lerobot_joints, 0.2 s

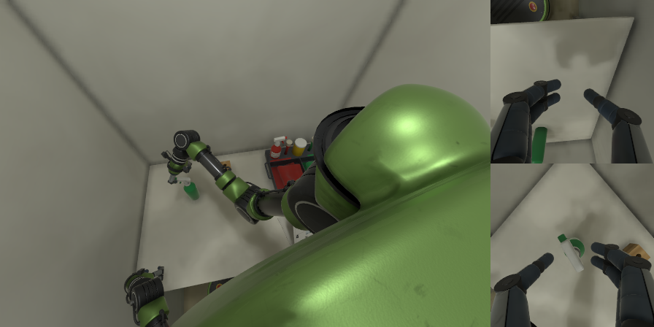R joints -9 19 90 43 -101 82, 595 -57 1043, 24 10 -97, 38 -92 0, 56, tips 0 -37 145, 12 36 146, -12 36 147. L joints 0 -33 113 -39 -44 -100, 348 254 892, 30 -11 -95, 58 81 10, 34, tips 0 26 146, 12 -25 146, -12 -25 147. Torso joints 789. Base. Head -38 57. Camera 87 -43 1781, 42 -33 -84, -62 -78 0
{"right_j1.pos": -8.9, "right_j2.pos": 18.7, "right_j3.pos": 89.7, "right_j4.pos": 43.1, "right_j5.pos": -101.2, "right_j6.pos": 82.5, "right_grip.pos": 44, "right_thumb_x.pos": 0.0, "right_thumb_y.pos": -36.9, "right_thumb_z.pos": 145.1, "right_index_x.pos": 11.5, "right_index_y.pos": 35.9, "right_index_z.pos": 146.3, "right_middle_x.pos": -11.5, "right_middle_y.pos": 35.6, "right_middle_z.pos": 146.7, "left_j1.pos": -0.2, "left_j2.pos": -32.9, "left_j3.pos": 112.5, "left_j4.pos": -39.1, "left_j5.pos": -44.2, "left_j6.pos": -99.9, "left_grip.pos": 27, "left_thumb_x.pos": 0.0, "left_thumb_y.pos": 26.2, "left_thumb_z.pos": 145.5, "left_index_x.pos": 11.5, "left_index_y.pos": -25.1, "left_index_z.pos": 146.3, "left_middle_x.pos": -11.5, "left_middle_y.pos": -25.3, "left_middle_z.pos": 146.5, "t1.pos": 788.9, "forward.pos": 0.0, "left.pos": 0.0, "turn_left.pos": 0.0, "pan.pos": -38.3, "tilt.pos": 57.3}

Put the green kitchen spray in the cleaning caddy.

{"right_j1.pos": -8.4, "right_j2.pos": 16.2, "right_j3.pos": 88.6, "right_j4.pos": 42.8, "right_j5.pos": -98.9, "right_j6.pos": 79.7, "right_grip.pos": 38, "right_thumb_x.pos": 0.0, "right_thumb_y.pos": -33.6, "right_thumb_z.pos": 145.1, "right_index_x.pos": 11.5, "right_index_y.pos": 32.6, "right_index_z.pos": 146.3, "right_middle_x.pos": -11.5, "right_middle_y.pos": 32.3, "right_middle_z.pos": 146.7, "left_j1.pos": -0.2, "left_j2.pos": -33.0, "left_j3.pos": 112.6, "left_j4.pos": -39.1, "left_j5.pos": -44.2, "left_j6.pos": -99.8, "left_grip.pos": 27, "left_thumb_x.pos": 0.0, "left_thumb_y.pos": 26.7, "left_thumb_z.pos": 145.4, "left_index_x.pos": 11.5, "left_index_y.pos": -25.4, "left_index_z.pos": 146.7, "left_middle_x.pos": -11.5, "left_middle_y.pos": -25.2, "left_middle_z.pos": 146.5, "t1.pos": 788.8, "forward.pos": 0.0, "left.pos": 0.0, "turn_left.pos": 0.0, "pan.pos": -38.3, "tilt.pos": 57.3}
